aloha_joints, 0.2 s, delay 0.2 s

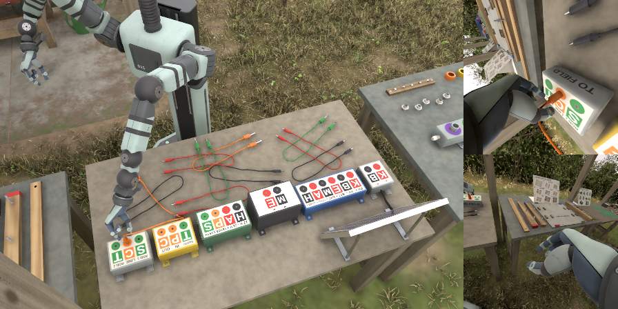R joints 157 16 -73 126 -72 -21 -21, 351 -370 253, 6 54 -84, 99 -11 0, 14, tips 12 21 105, 13 58 105, 5 36 63, -9 34 56. L joints 113 -7 -10 69 -3 3 -59, 714 241 99, 42 61 -67, -66 71 23, 14, tips 12 -21 104, 13 -59 106, 6 -36 62, -9 -34 55. Torso joints 715. Base. Camera 993 780 1238, -53 -25 -81, -43 90 0
[1.971, -0.121, -0.173, 1.197, -0.048, 0.047, -1.036, 0.18, 0.012, -0.021, 0.104, 0.013, -0.059, 0.106, 0.006, -0.036, 0.062, -0.009, -0.034, 0.055, 2.747, 0.274, -1.270, 2.208, -1.260, -0.363, -0.358, 0.17, 0.012, 0.021, 0.105, 0.013, 0.058, 0.105, 0.005, 0.036, 0.063, -0.009, 0.034, 0.056, 0.715, 0.000, 0.000, 0.000]

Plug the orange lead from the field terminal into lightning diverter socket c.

[2.139, -0.145, -0.106, 1.361, -0.039, -0.028, -0.942, 0.18, 0.012, -0.021, 0.104, 0.013, -0.058, 0.106, 0.006, -0.037, 0.062, -0.009, -0.034, 0.055, 2.747, 0.272, -1.269, 2.208, -1.259, -0.362, -0.358, 0.17, 0.012, 0.021, 0.105, 0.013, 0.058, 0.105, 0.005, 0.036, 0.063, -0.009, 0.034, 0.055, 0.715, 0.000, 0.000, 0.000]
